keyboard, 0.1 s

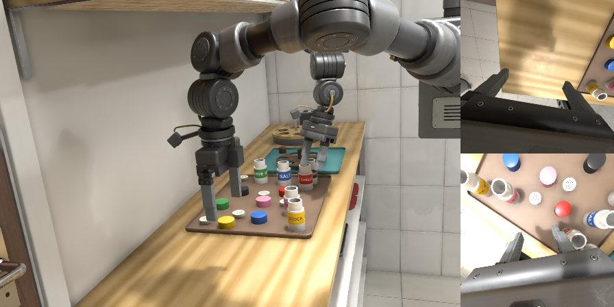R 197 393 1226, -30 94 -16, -45 0 89, 58. L -44 323 815, 0 100 0, 39 0 92, 110. Base. Camera 504, -3 27 96, 100 10 0

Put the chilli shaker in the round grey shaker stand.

R> a1 r2 w11 e1
